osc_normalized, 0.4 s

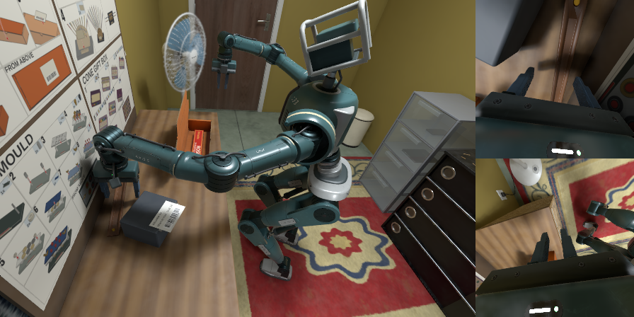R 492 -148 162, 1 2 -100, -92 -40 -2, 24. L 535 525 36, 4 2 -100, 87 48 5, 77. Base. Camera 81 884 634, 20 -74 -64, -93 -35 11

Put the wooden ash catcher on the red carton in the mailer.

[0.000, 0.000, 0.000, 0.000, 0.000, 0.000, 0.57, 0.001, -0.002, -0.153, 0.000, 0.000, 0.000, -0.41, 0.000, 0.000, 0.000]
